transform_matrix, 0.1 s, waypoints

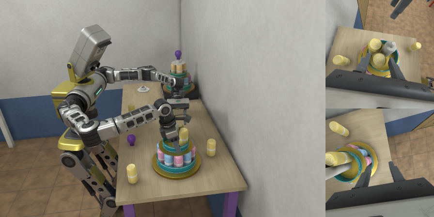R 564 -299 1027, 26 7 -96, 25 -97 0, 51. L 556 -102 1026, 9 -64 -76, -99 -14 1, 51. Base. Camera 651 -1176 1707, -14 86 -48, 99 14 -5
right matrix: 0.933 0.249 0.261 0.564 0.240 -0.969 0.066 -0.299 0.269 0.001 -0.963 1.027; gripper: 0.051
left matrix: 0.113 -0.990 0.088 0.556 -0.756 -0.143 -0.639 -0.102 0.645 0.006 -0.764 1.026; gripper: 0.051
base: 0.000 0.000 0.000

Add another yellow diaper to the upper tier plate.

right matrix: 0.936 0.252 0.245 0.565 0.243 -0.968 0.067 -0.299 0.254 -0.003 -0.967 1.064
left matrix: 0.117 -0.990 0.084 0.542 -0.753 -0.144 -0.642 -0.078 0.647 0.012 -0.762 1.053
